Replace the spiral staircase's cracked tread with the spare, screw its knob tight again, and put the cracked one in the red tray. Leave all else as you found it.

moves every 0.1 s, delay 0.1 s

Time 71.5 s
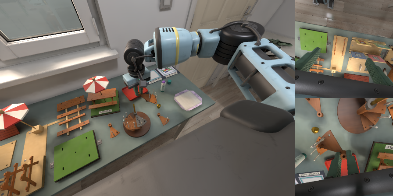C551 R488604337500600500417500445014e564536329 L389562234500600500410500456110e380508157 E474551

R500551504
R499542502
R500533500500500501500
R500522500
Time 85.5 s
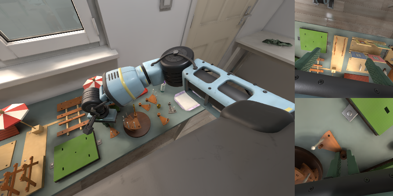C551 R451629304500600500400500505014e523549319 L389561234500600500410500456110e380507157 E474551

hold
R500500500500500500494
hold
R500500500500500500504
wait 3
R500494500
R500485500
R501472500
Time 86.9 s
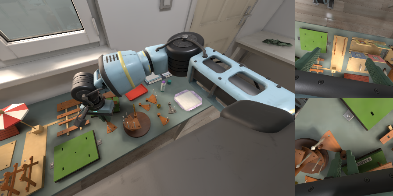C551 R452610304499600500400499505014e525540320 L389561234500600500410500456110e380507157 E474551

R513451501
R520454502
R527457503
R538464503
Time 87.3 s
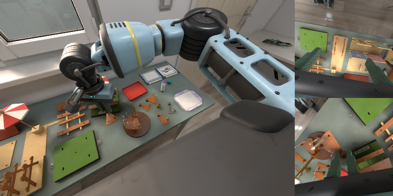C551 R459589305499600500400499505014e532527322 L389561234500600500410501456110e380507157 E474551

R545474504
R547485505e544490506
R544495504e542494504
R533500503
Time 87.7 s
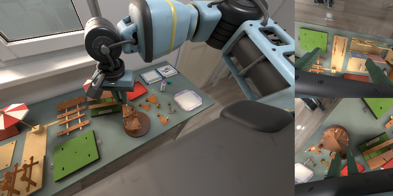C551 R478579307499600500400499505014e550521326 L389561234500600500410501456110e380508157 E474551

R521501502
R509500501500499499500
hold
hold
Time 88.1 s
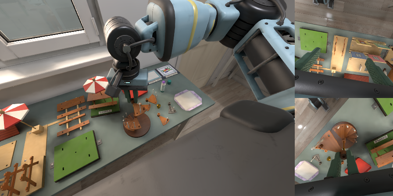C551 R486579308500600500400500504014e560521326 L389562234500600500410501456110e380508157 E474551

R500504501500501500500
R500508501500502500500
R500510501
R500511500
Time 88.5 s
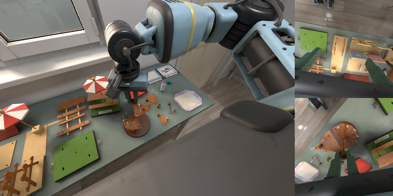C551 R486581308500600500400500506014e560522327 L389562234500600500410500456110e380507157 E474551

R500514500
R500518500
R500524500
R500529500
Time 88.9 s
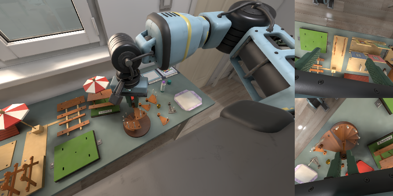C551 R486588308500600500400500506014e560525327 L389562234500600500410500456110e380507157 E474551

R499531500
R500528500e498512502
R500519500e499507501
R500511500e497504500
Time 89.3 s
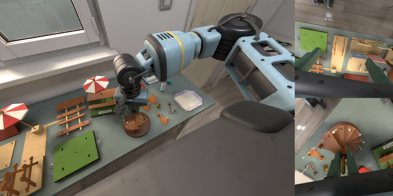C551 R486600308500600500400500506014e559531328 L389561233500600500410500456110e380507157 E474551

R499507500
R500507500
hold
R500502500500500500520
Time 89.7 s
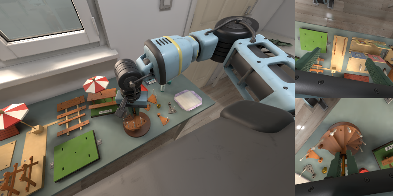C551 R486603308500600500400500506014e558533328 L389561233500600500410500456110e380507157 E474551

hold
R500501500
hold
hold
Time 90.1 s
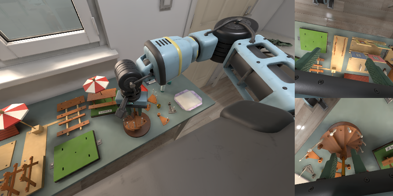C551 R486604308500600500400500506034e558533328 L389561233500600500410500456110e380507157 E474551

hold
R500494500
R500487500
R500475500
R501465500
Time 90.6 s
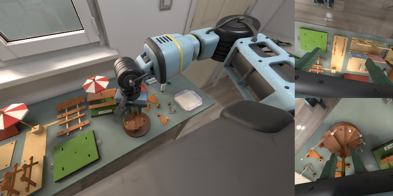C551 R486601308500600500400500506034e558531328 L389561233500600500410500456110e380507157 E474551

R500462500
R500467500
R500477501
R501488505500498500500
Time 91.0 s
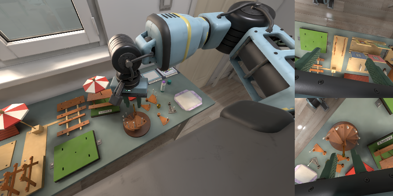C551 R486586308500600500400500506034e560525327 L389561233500600500410500456110e380507157 E474551

R501495514500492500500e504496499
R502499524500485500500
R504503535500478500500
R505508543500473500500
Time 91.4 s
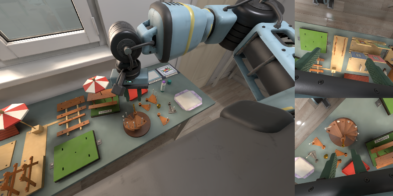C551 R486582313500600500400500494034e562523327 L389561233500600500410500456110e380507157 E474551

R505519544500473500500
R504529539500475500500
R503538529500481500500
R502542520501488500500e498519502
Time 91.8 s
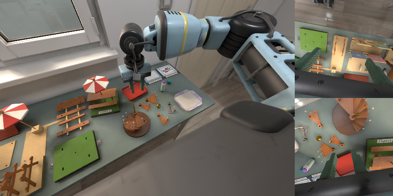C551 R488590331500600499410500457034e565530328 L389561233500600500410500456110e380507157 E474551

R501543512501493500500
R500538506501496500500
R500529502500498500500
R500518501
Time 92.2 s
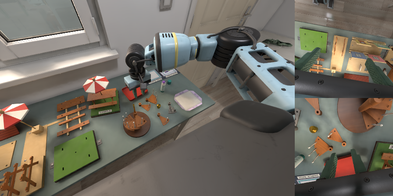C551 R489608337500600500416500446034e564539329 L389561234500600500410500456110e380507157 E474551

R500508500
hold
hold
hold
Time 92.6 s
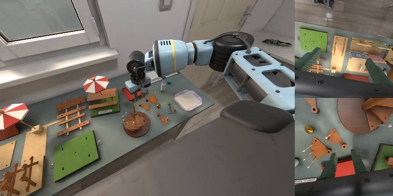C551 R489613338500600500416500445034e563542329 L389561234500600500410500456110e380507157 E474551

R500504500
R499509501500500500493
R499518501
R499526501
R500528500
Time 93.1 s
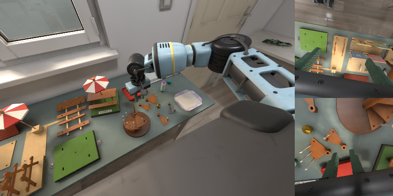C551 R489617338500600500416500445027e563544329 L389561234500600500410500456110e380507157 E474551

R500525500
R500518500
R500511500
R500505500
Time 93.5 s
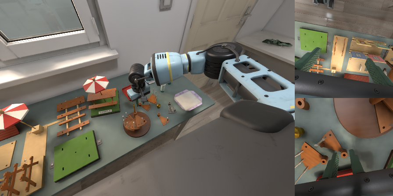C551 R489627338500600500416500445027e561550329 L389561234500600500410500456110e380507157 E474551

hold
hold
R500500500500500500482
hold
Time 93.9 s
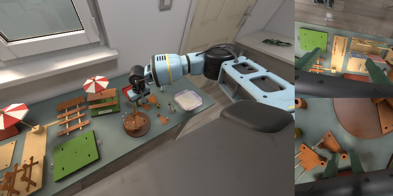C551 R489629338500600500417500445027e561550328 L389561234500600500410500456110e380507157 E474551

hold
hold
hold
R500500500500500500494
hold
R500500500500500500504
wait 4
R500494500
R500486500
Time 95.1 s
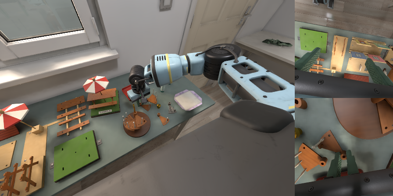C551 R489629338500600500417500445014e561550328 L389561234500600500410500456110e380507157 E474551

R500473500e504483501
R500463499e505477501
R500455498500501500500
R500453495
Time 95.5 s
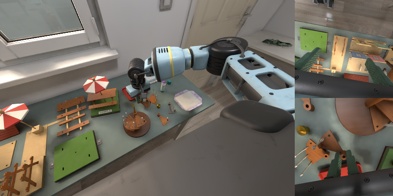C551 R489618338500600500417500445014e562544329 L389561234500600500410500456110e380507157 E474551

R500452493
R499452490500501500500
R498454484
R498456478500502499500e500475497
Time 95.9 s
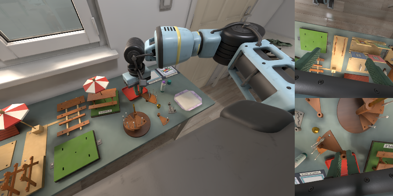C551 R488597335500600500416500446014e565534329 L389562234500600500410500456110e380507157 E474551

R497462468500503499500e497476497
R496470460499504500500e495482497
R496483457499504500500e492486497
R496493459500504500500e489491498
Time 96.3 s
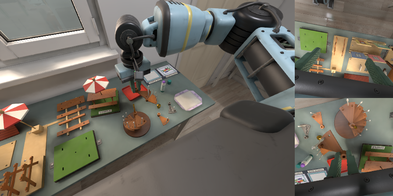C551 R487581322500600500413500450014e564525327 L389561234500600500410500456110e380507157 E474551

R497500469500503500500e491496499
R497499481499502500500
R499500491
hold
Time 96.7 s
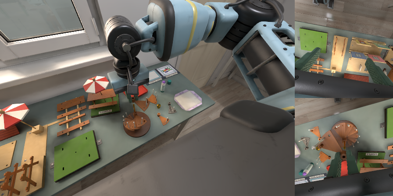C551 R486579308500600500411500454014e560522327 L389562234500600500410500456110e380507157 E474551

hold
hold
R500503501500498500500
R499506501500497500500
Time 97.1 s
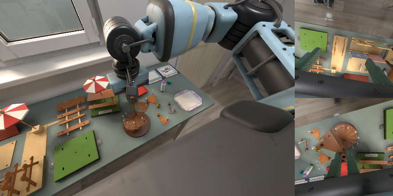C551 R486579308500600500411500454014e560522327 L389562234500600500410500456110e380507157 E474551

R499509501500497500500
R499510501
R500511500
R500513500
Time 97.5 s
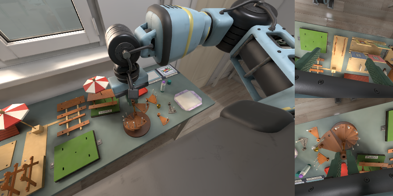C551 R485583308500600500413500451014e560524327 L389562234500600500410500456110e380507157 E474551

R500519500
R500525500
R500525500
R500522500
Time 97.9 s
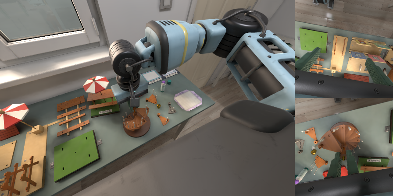C551 R485592308500600500413500451014e559529328 L389562234500600500410500456110e380507157 E474551

R500516500
R500509500
R500506500
R500505500
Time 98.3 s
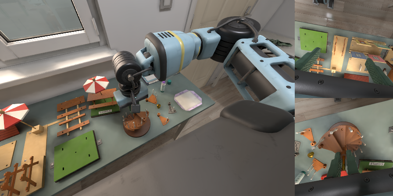C551 R485598308500600500413500451014e559533328 L389562234500600500410500456110e380507157 E474551

R500503500
R500502500501500500520
hold
R500500501
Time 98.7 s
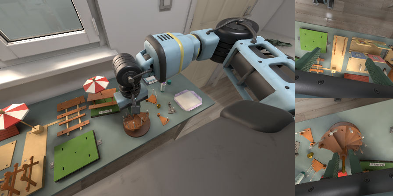C551 R485599308500600500413500451031e558533329 L389562234500600500410500456110e380507157 E474551

Re501497500
R500499500
hold
hold
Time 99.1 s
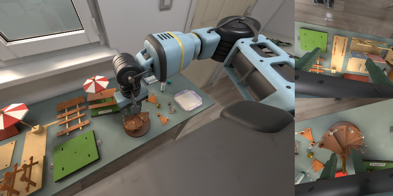C551 R486599308500600501413500451034e558532328 L389561233500600500410500456110e380507157 E474551

hold
R500493500
R500485500
R500473500
R500464500
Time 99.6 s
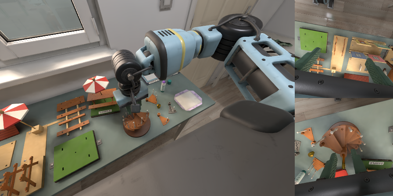C551 R485596308500600501413500451034e559531328 L389561233500600500410500456110e380507157 E474551

R501466500e503481498
R503474501e505485497
R512483505499505500500e514491498
R524491510499511500500e527495498
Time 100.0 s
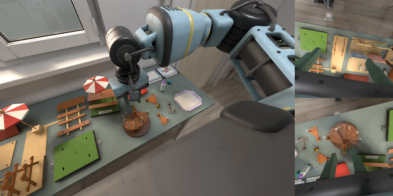C551 R486582308500600501413500451034e560524327 L389562234500600500410500456110e380507157 E474551

R537499516500516500500
R545508518500519500500
R545520518500519500500
R539531516500517500500
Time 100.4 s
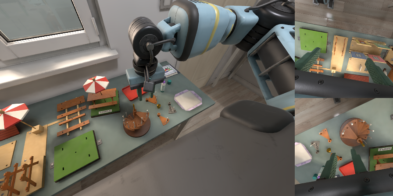C551 R500581314500600500404500471034e576524326 L389561234500600500410501456110e380508157 E474551

R529540512500513500500e529519494
R520545509500509499500e517520497
R512547506500505499500e509521499
R506543503500502500500e504519500
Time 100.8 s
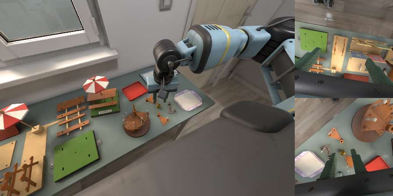C551 R514597319500600500400500491034e590532323 L389561233500600500410500456110e380507157 E474551

R502531502
R501522500
R500509500
hold
